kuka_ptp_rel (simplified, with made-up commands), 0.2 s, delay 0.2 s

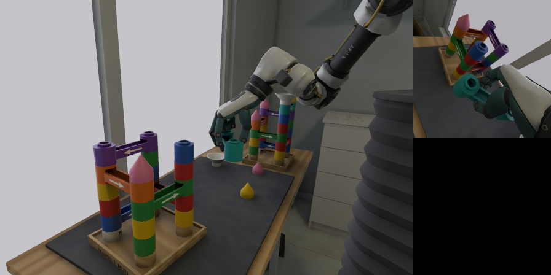R joints -24 39 136 7 -80 54, 326 -355 230, 0 1 -100, 89 -45 0, 26, tips 15 27 124, 24 68 125, 7 68 125, -10 42 56, -22 42 51. Torso joints 457. Base. Camera 684 106 410, -51 -82 -27, -85 52 2

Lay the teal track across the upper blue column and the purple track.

PTP_REL {A1 9.38, A2 2.03, A3 -4.95, A4 11.33, A5 0.83, A6 -11.68}
GRIP(10.4)
